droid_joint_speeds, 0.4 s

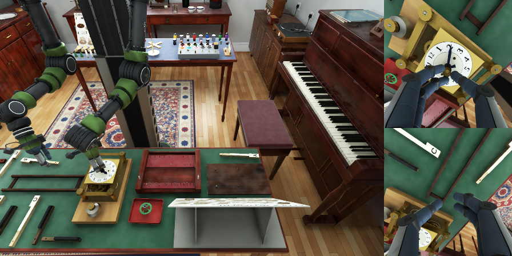R joints 5 -7 103 27 -66 134, 475 -211 962, 0 0 -100, -81 -59 0, 20, tips 0 -19 146, 12 18 147, -12 18 147. L joints -22 17 71 31 -110 57, 482 8 940, 4 2 -100, -87 -50 -4, 6, tips 0 13 145, 12 -15 147, -12 -4 145. Torso joints 817. Base. Camera 981 401 1655, -71 0 -71, 1 100 -1

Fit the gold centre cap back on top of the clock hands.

[0.00, 0.00, 0.00, 0.00, 0.00, 0.00, 0.84, 0.000, 0.000, 0.000, 0.000, 0.000, 0.000, 0.000, 0.000, 0.000, 0.01, -0.03, 0.21, 0.04, -0.16, 0.10, 0.88, 0.000, 0.009, -0.002, 0.000, -0.004, 0.000, 0.000, -0.022, 0.002, 0.000, 0.000, 0.000, 0.000]
